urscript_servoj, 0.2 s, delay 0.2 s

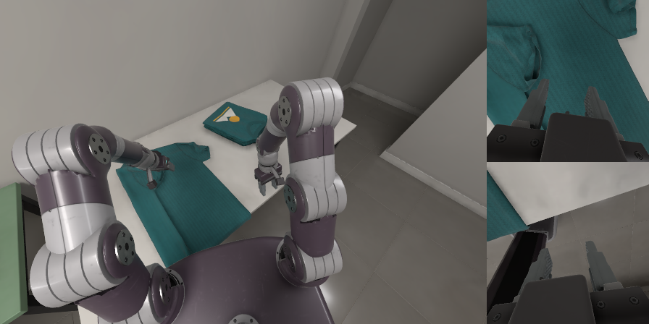R joints -1 30 -4 131 -7 35 -12, 337 -201 926, -20 -7 -98, 32 -95 0, 50. L joints 6 19 28 98 33 14 -49, 527 211 946, 41 -9 -91, -19 -98 1, 53. Torso joints 693. Base. Camera 16 -17 1562, 60 -14 -79, -23 -97 0
servoj([-0.0094, 0.5288, -0.0733, 2.2813, -0.1169, 0.6083, -0.2091]) # right
rq_move(119) # right
servoj([0.1113, 0.3276, 0.4860, 1.7091, 0.5835, 0.2449, -0.8473]) # left
rq_move(112) # left
set_torso([0.693])
set_base([0.000, 0.000, 0.0000])

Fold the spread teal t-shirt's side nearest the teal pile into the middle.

servoj([-0.0408, 0.5441, -0.0671, 2.2728, -0.1176, 0.6129, -0.1857]) # right
servoj([0.0676, 0.4081, 0.4222, 1.6716, 0.5095, 0.2371, -0.7215]) # left
